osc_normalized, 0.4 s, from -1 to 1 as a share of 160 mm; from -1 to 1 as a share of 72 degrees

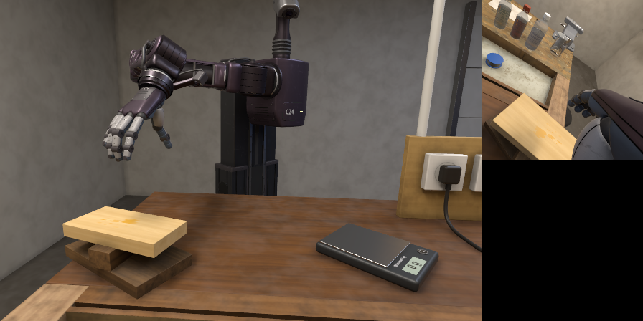R 273 -597 181, 3 3 -100, 49 -87 -1, 81, tips 13 -22 96, 18 101 97, 3 102 98, -11 102 95, -24 98 77. Camera 763 -811 271, -74 65 -20, 66 75 2

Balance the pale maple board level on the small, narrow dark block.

[-0.025, 0.041, 0.035, 0.000, 0.000, 0.000, -1.00, 0.000, 0.000, 0.000, 0.000, 0.000, 0.000, 0.000, 0.000, 0.000, 0.000, 0.000, 0.000, 0.000, 0.000, 0.000]
